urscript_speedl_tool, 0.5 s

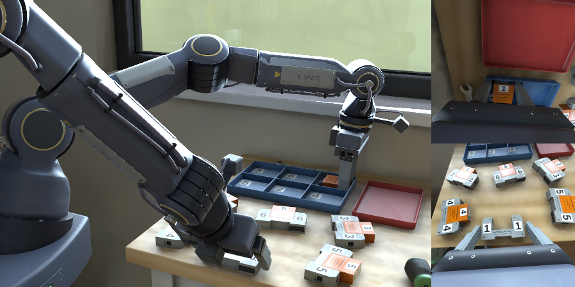R 27 438 727, 27 77 58, 91 0 -42, 98. L 274 436 1015, -7 100 3, -44 0 -90, 50. Camera 458, 0 33 95, 100 1 0

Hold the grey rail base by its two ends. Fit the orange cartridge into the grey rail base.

speedl(in_tool([-0.002, -0.001, 0.006, 0.00, 0.00, 0.00]), a=5) # right
rq_move(121) # right
speedl(in_tool([0.000, 0.000, 0.004, 0.00, 0.00, 0.00]), a=5) # left
rq_move(231) # left
